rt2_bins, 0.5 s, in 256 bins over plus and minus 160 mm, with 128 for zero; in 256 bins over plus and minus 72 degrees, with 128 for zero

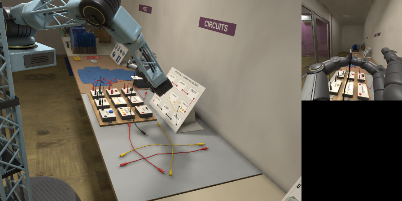R 552 -289 374, 35 92 18, 94 -35 1, 3, tips 0 -19 159, 30 95 176, 0 8 162, -30 95 176. Base. Camera -431 -1201 712, 72 58 -39, 65 -75 8

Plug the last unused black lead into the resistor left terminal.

0 131 170 59 87 143 127 255 128 128 127 128 128 128 128 128 128 128 128 128 128 128 128
